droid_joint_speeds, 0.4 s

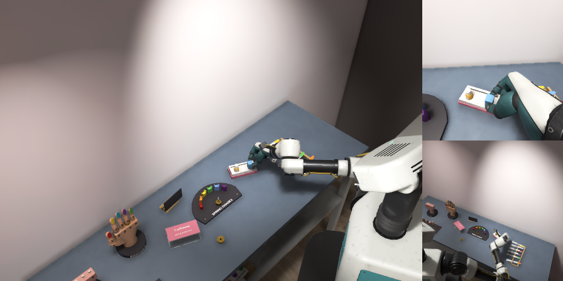R joints -13 52 107 17 -48 92, 462 -470 52, 41 29 -87, 59 -81 1, 7, tips 15 31 125, 15 60 126, 7 45 63, -10 43 56, -22 42 51. Torso joints 320. Base. Camera 175 569 1262, 29 -65 -71, -93 -38 -4

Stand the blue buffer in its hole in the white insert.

[-0.02, 0.02, 0.01, 0.00, 0.00, 0.03, 0.92, -0.002, -0.046, 0.013, -0.006, 0.044, 0.013, 0.000, 0.000, 0.000, 0.000, 0.000, 0.000, 0.000, 0.000, 0.000, 0.000, 0.000, 0.000, 0.000]
